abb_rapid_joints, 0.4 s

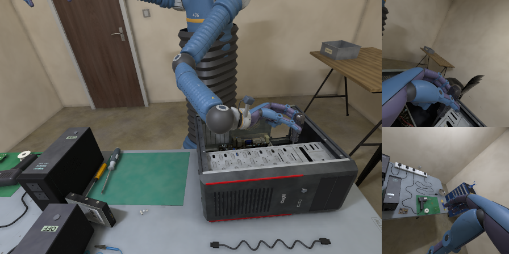R joints 106 19 -83 75 -109 85 -124, 870 12 627, 0 0 -100, 100 0 0, 116, tips 15 -27 139, 23 111 142, 6 111 142, -11 112 137. L joints 60 2 80 68 -137 -85 168, 500 884 236, -41 87 -29, 91 41 -7, 29, tips 16 -19 145, 24 -63 142, 7 -62 141, -10 -36 58. Torso joints 467. Camera 1057 1096 598, -50 -67 -55, -76 64 -9
T_ROB_R: MoveAbsJ [106.2,18.6,-83.2,74.9,-109.2,84.8,-124.2], vmax, fine, tool0;
T_ROB_R: g_MoveTo 116.2;
T_ROB_R: Set_thumb [15.0,-27.0,138.7];
T_ROB_R: Set_index [23.0,110.7,142.2];
T_ROB_R: Set_middle [6.1,111.0,142.1];
T_ROB_R: Set_ring [-10.6,111.5,137.5];
T_ROB_L: MoveAbsJ [60.2,2.2,79.8,67.8,-137.3,-85.1,167.6], vmax, fine, tool0;
T_ROB_L: g_MoveTo 29.0;
T_ROB_L: Set_thumb [16.0,-18.7,145.0];
T_ROB_L: Set_index [24.0,-63.1,141.7];
T_ROB_L: Set_middle [7.2,-62.3,141.4];
T_ROB_L: Set_ring [-9.6,-36.0,58.1];
Set_torso [467.2];

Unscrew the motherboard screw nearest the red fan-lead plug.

T_ROB_R: MoveAbsJ [106.1,18.6,-83.3,74.9,-109.2,84.7,-124.1], vmax, fine, tool0;
T_ROB_L: MoveAbsJ [59.2,2.4,78.0,68.1,-135.5,-85.8,166.3], vmax, fine, tool0;
T_ROB_L: g_MoveTo 13.6;
T_ROB_L: Set_thumb [13.0,-35.7,145.0];
T_ROB_L: Set_index [21.5,-52.0,137.7];
T_ROB_L: Set_middle [6.4,-53.0,137.3];
Set_torso [468.4];
